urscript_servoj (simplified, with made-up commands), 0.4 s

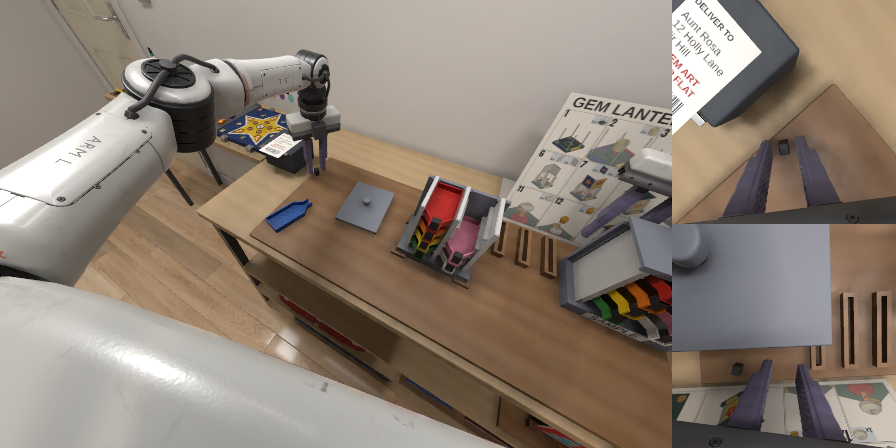R joints 95 41 -98 44 -81 95 -153, 572 -419 882, -10 5 -99, 41 91 0, 30. L joints 94 14 -113 32 -72 80 58, 659 252 841, 4 5 -100, 68 -73 0, 30. Torso joints 298. Base. Camera 143 23 1261, 60 19 -78, 31 -95 0
right: servoj([1.6582, 0.7101, -1.7153, 0.7724, -1.4083, 1.6544, -2.6627])
right: rq_move(195)
left: servoj([1.6379, 0.2506, -1.9763, 0.5552, -1.2595, 1.3945, 1.0196])
left: rq_move(196)
set_torso([0.298])
set_base([0.000, 0.000, 0.0000])

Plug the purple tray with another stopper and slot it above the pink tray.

right: servoj([1.6028, 0.7376, -1.7141, 0.6040, -1.4216, 1.6228, -2.7966])
left: servoj([1.6358, 0.2498, -1.9774, 0.5571, -1.2625, 1.3868, 1.0192])
set_base([0.000, 0.000, -0.0003])
